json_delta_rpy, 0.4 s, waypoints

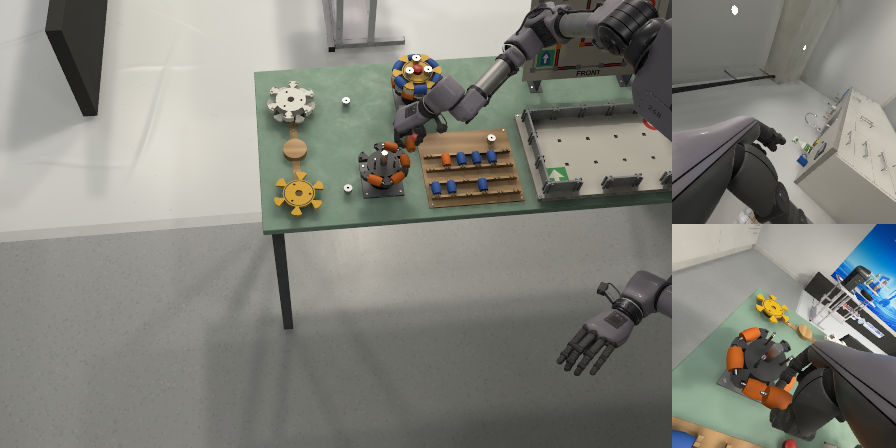R 331 -528 938, -15 8 -99, 76 -63 -16, 11, tips 14 28 124, 22 64 125, 5 44 63, -12 42 56, -28 40 52. L 484 216 1095, 72 25 -65, -69 13 -71, 96, tips 15 12 123, 26 -105 124, 5 -106 125, -16 -106 122, -40 -102 103. Base. Camera 1224 350 2556, -30 -41 -86, -82 57 1

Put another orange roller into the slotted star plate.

{"right": {"position": {"x": 84.9, "y": -30.6, "z": 35.3}, "rotation": {"roll": 4.3, "pitch": 7.8, "yaw": 0.7}, "grip": 0.00, "thumb": {"thumb_x": 2.0, "thumb_y": 11.7, "thumb_z": -2.6}, "index": {"index_x": -1.0, "index_y": -12.5, "index_z": -3.9}, "middle": {"middle_x": 0.0, "middle_y": 0.5, "middle_z": -0.8}, "ring": {"ring_x": 0.1, "ring_y": 0.0, "ring_z": -0.1}, "little": {"little_x": 0.1, "little_y": 0.5, "little_z": -0.4}}, "left": {"position": {"x": -0.1, "y": 0.3, "z": 0.0}}, "base": {"forward": -0.1, "left": 0.1, "turn_left": 0.0}}
